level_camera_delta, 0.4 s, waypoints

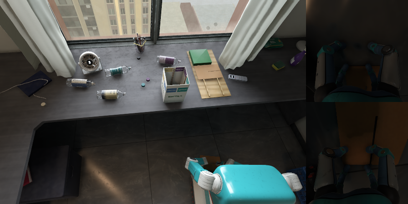R 788 1914 317, -12 99 1, 74 9 67, 59, tips 0 -36 123, 36 0 123, 0 36 124, -36 0 123. L 554 1917 332, 0 100 0, -66 0 75, 70, tips 0 42 123, 42 0 123, 0 -42 123, -41 0 123. Base. Camera 1930, 3 87 50, 100 -4 0

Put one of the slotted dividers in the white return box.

R500494500501500511499t500500500i500500500m500499499r500500500 L500501500499499499502t500500500i501500500m500499501r500500500 B500500499
